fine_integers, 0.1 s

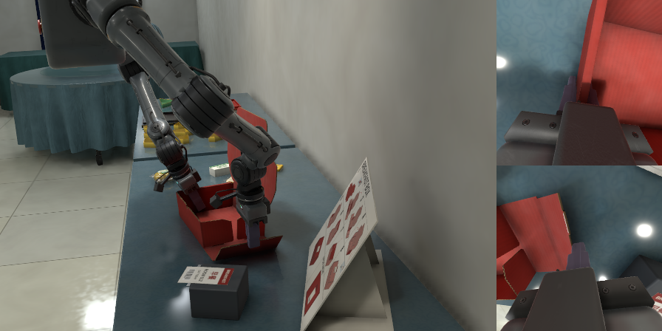R 349 -232 850, 5 10 -99, 5 -99 -10, 0. L 302 194 807, 39 3 -92, 6 -100 0, 13. Base. Camera -50 -1519 1479, 28 91 -30, 95 -31 -4
34904,-23220,85010,-30378,-660,-819,0,30217,19354,80654,-30600,-909,-6286,1324,0,0,0

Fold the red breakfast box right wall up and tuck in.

34768,-21615,85695,-29448,-691,-2,0,30462,19326,79779,-30483,-981,-6775,398,3,-9,-3
